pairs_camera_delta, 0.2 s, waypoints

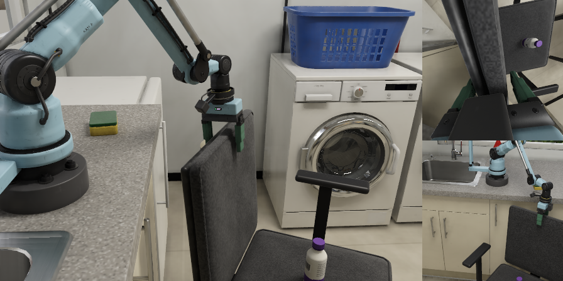R 35 12 1019, 8 93 37, 93 7 -37, 76. Camera 1270, 1 -92 -40

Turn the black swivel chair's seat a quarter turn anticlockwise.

position x=-1 y=+0 z=+0 grip=-7
